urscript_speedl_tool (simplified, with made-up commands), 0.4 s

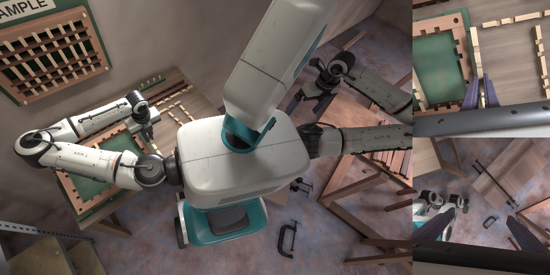R 453 690 512, 0 100 0, 97 0 24, 128. L -180 853 452, 1 100 1, 80 -1 59, 11. Base. Camera 1729, 8 87 48, 100 -9 0

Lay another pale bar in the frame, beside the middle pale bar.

right: speedl(in_tool([0.000, 0.000, 0.000, 0.00, 0.00, 0.00]), a=5)
right: rq_move(0)
left: speedl(in_tool([0.028, -0.234, 0.002, -0.01, 0.01, -0.04]), a=5)
left: rq_move(255)
set_base([0.000, 0.000, 0.000])
